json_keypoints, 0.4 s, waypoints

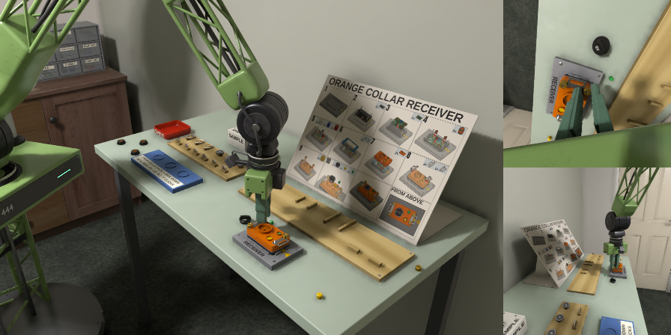R 819 41 861, 0 0 -100, -3 100 0, 16. Camera 1069 -729 1410, -30 84 -46, 94 33 -1
{"arm": {"points": [818.9, 41.3, 980.7, 819.4, 23.3, 860.7, 818.5, 59.0, 860.7]}}

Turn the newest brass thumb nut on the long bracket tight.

{"arm": {"points": [819.4, 41.5, 985.4, 824.8, 24.3, 865.4, 814.2, 58.4, 865.4]}}
